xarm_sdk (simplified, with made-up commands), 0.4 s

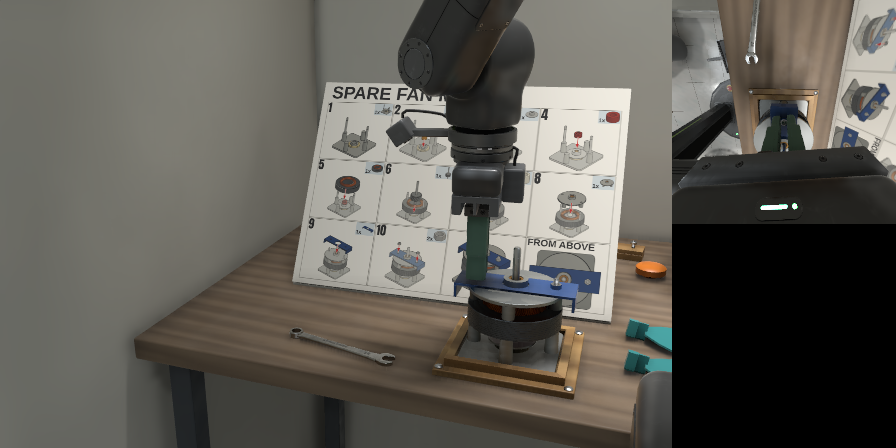R 305 298 102, 1 0 -100, 99 11 1, 9. Base. Camera -423 157 383, 88 37 -30, 38 -92 -2
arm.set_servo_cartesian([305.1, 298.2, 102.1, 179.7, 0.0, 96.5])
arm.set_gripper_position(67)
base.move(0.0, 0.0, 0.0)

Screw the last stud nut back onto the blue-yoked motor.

arm.set_servo_cartesian([305.4, 298.0, 101.8, 179.6, 0.1, 45.2])
arm.set_gripper_position(0)
